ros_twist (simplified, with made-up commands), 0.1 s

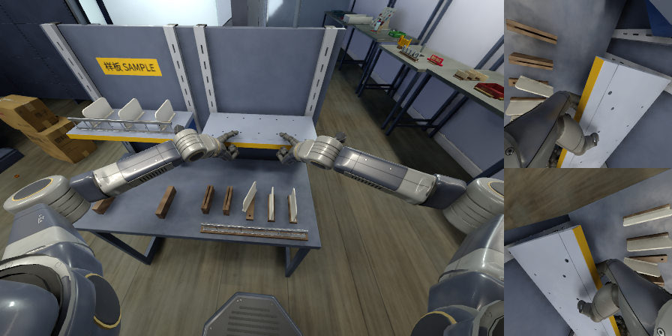R 636 -65 274, 85 53 -3, 5 -13 -99, 35, tips 15 24 124, 23 76 125, 6 73 125, -10 41 60, -22 40 54. L 636 115 271, 85 -53 -3, -4 -13 99, 34, tips 15 -23 124, 24 -74 125, 6 -71 125, -10 -41 61, -22 -40 55. Base. Camera 113 7 685, 67 6 -74, 8 -100 0

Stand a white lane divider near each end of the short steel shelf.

right_twist: {linear: {x: -0.051, y: 0.006, z: -0.013}, angular: {x: 0.02, y: 0.20, z: 0.00}}
right_gripper: {position: 0.035}
right_thumb: {thumb_x: 0.000, thumb_y: 0.000, thumb_z: 0.000}
right_index: {index_x: -0.007, index_y: -0.013, index_z: 0.002}
right_middle: {middle_x: 0.000, middle_y: 0.000, middle_z: 0.000}
right_ring: {ring_x: 0.000, ring_y: 0.000, ring_z: 0.000}
right_little: {little_x: 0.000, little_y: 0.000, little_z: 0.000}
left_twist: {linear: {x: -0.038, y: -0.007, z: -0.002}, angular: {x: 0.02, y: 0.21, z: 0.00}}
left_gripper: {position: 0.035}
left_thumb: {thumb_x: 0.000, thumb_y: 0.000, thumb_z: 0.000}
left_index: {index_x: 0.000, index_y: 0.000, index_z: 0.000}
left_middle: {middle_x: 0.000, middle_y: 0.000, middle_z: 0.000}
left_ring: {ring_x: 0.001, ring_y: 0.005, ring_z: 0.021}
left_little: {little_x: -0.010, little_y: -0.009, little_z: 0.001}
cmd_vel: {linear: {x: 0.000, y: 0.000}, angular: {z: 0.00}}
